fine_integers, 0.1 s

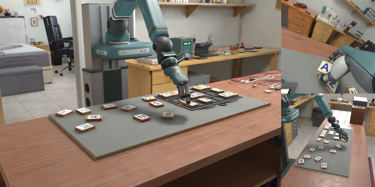R 708 -126 74, 14 17 -98, 88 -46 5, 33, tips 15 14 125, 15 79 125, 7 45 62. Base. Camera 1416 -849 384, -78 57 -27, 59 81 -1
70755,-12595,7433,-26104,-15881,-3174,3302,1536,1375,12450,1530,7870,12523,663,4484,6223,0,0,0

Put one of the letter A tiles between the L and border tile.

68612,-5787,7370,-24744,-18294,-2042,1747,1651,3502,12124,1706,5921,12221,663,4435,6289,-3,0,-5
